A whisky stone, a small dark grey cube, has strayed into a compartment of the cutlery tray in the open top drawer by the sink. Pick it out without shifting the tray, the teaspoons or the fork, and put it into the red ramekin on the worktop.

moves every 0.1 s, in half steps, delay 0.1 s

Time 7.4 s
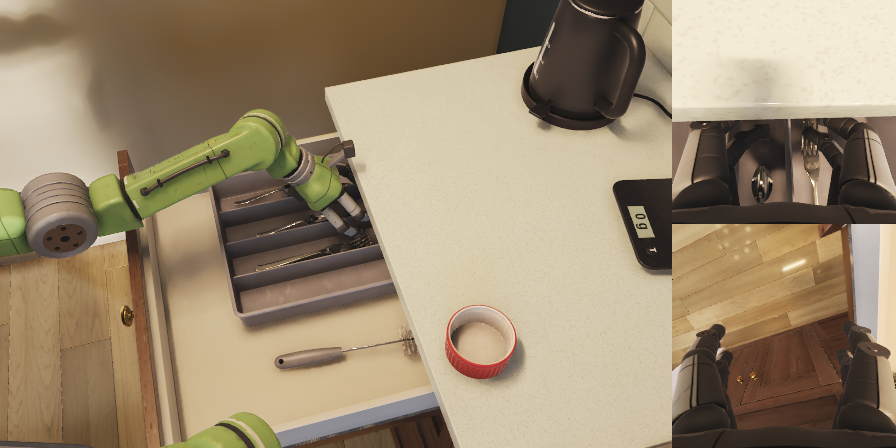C552 R475719305500600500505500600126t518426647i518574647m482574647r482426647e400672295 L508740444564577507520492402048t518532647i518468646m482469646r482532646e397697409

L488504484
L483504480m500498501
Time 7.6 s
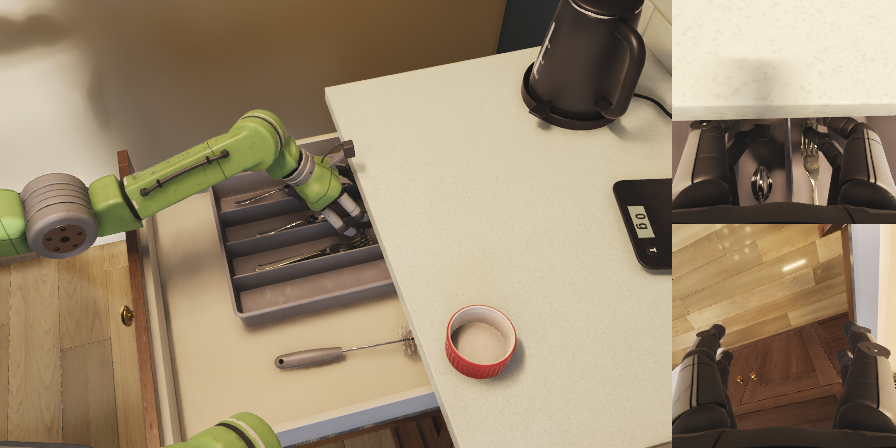C552 R475719305500600500505500600126t518426647i518574647m482574647r482426647e400672295 L507740443564577507520492402048t518532647i518468646m482468646r482532646e396698408

L481504477
L483504478
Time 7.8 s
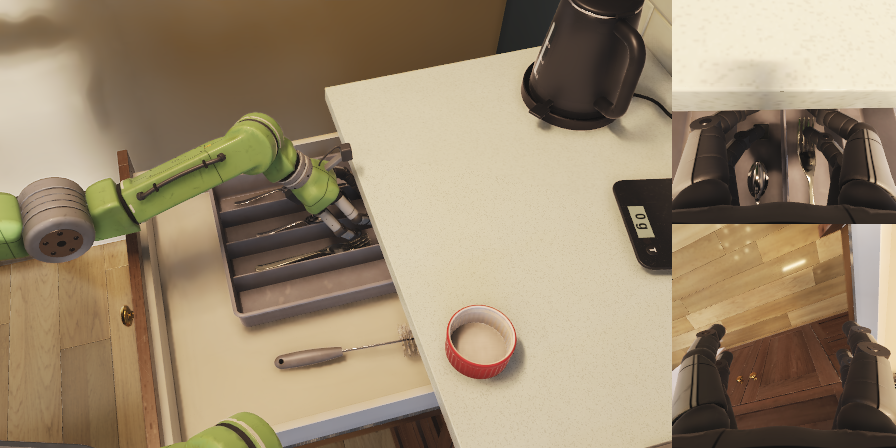C552 R475719305500600500505500600126t518426647i518574647m482574647r482426647e400672295 L506739442564577507520492402048t518532647i518468646m482468646r482532646e395699407

L485504480m500499501
hold
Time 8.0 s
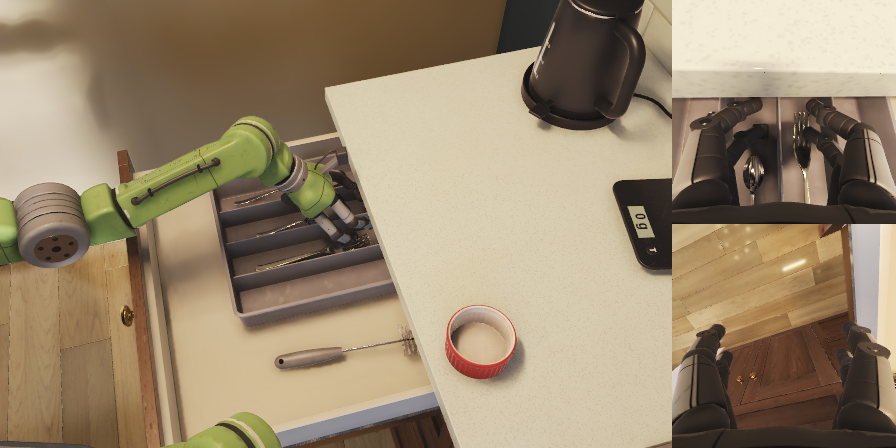C552 R475719305500600500505500600126t518426647i518574647m482574647r482426647e400672295 L505739439564576507520492402048t518532647i518468646m482467647r482532646e393700405

hold
hold
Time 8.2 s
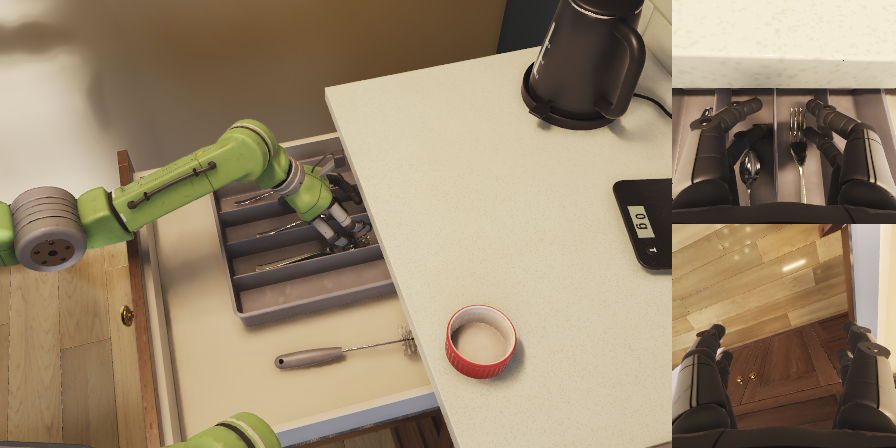C552 R475719305500600500505500600126t518426647i518574647m482574647r482426647e400672295 L504739438564576507520492402048t518532647i518468646m482467647r482532646e392701405

L491492495500504502500t500497500i500502500m500503500r500498500
L485478494503508504500t500492500i500508501m500509500r500492501
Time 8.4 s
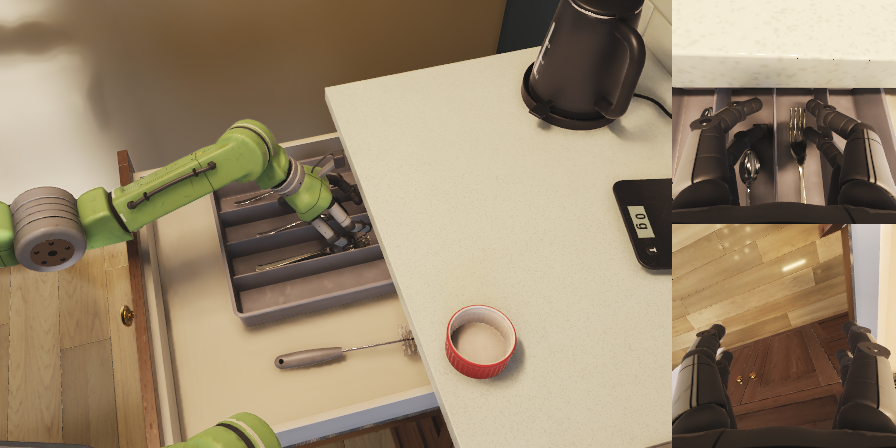C552 R475719305500600500505500600126t518426647i518574647m482574647r482426647e400672295 L504739438564577507519492402048t518532647i518468646m482467647r482532646e392701405

L478460495507514505500t500498500i500503500m500505499r500497500
L476454497511520508500t500490497i500516496m500517495r500484496
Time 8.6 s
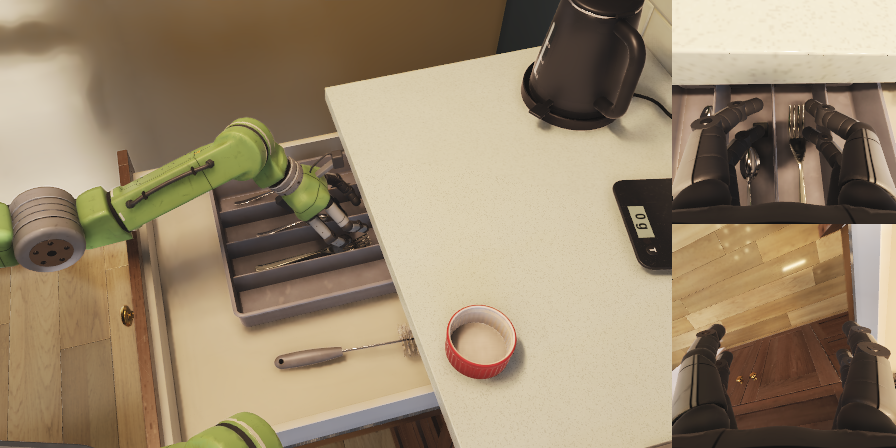C552 R475719305500600500505500600126t518426647i518574647m482574647r482426647e400672295 L502737438563578506516495401039t518527647i518472647m482472647r482528647e392700405

L478464499515526510500t500498500i500502500m500503500r500498500
L483478504518528513500t500496501i500503501m500502501r500497501
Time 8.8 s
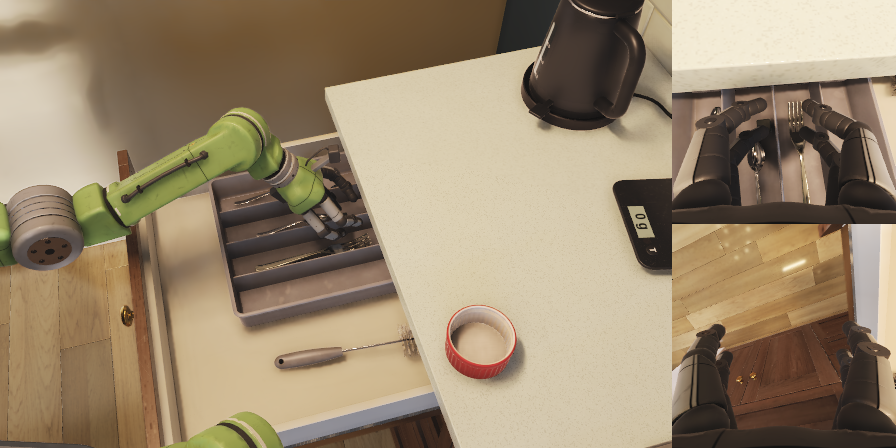C552 R475719305500600500505500600126t518426647i518574647m482574647r482426647e400672295 L500734438561579505511498401035t518526646i518475646m482476646r482525646e391699405

L487490506520530513500t500497500i500504500m500504500r500496500
L489494507518532513500t500485495i500521492m500521492r500479492
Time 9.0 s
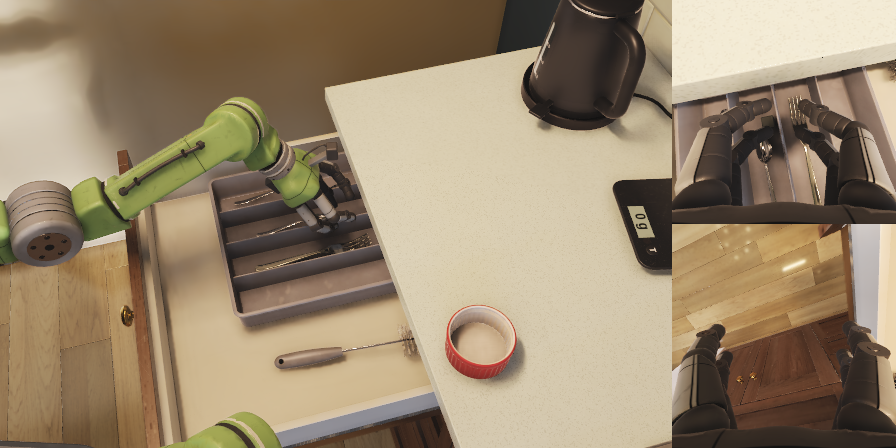C552 R475719305500600500505500600126t518426647i518574647m482574647r482426647e400672295 L498731438559581504501504400030t518523646i518477646m482478646r482523646e392698406

L489498507518532513500t500497499i500504499m500504499r500496499
L487496506520530513500t500504502i500494503m500493503r500506503
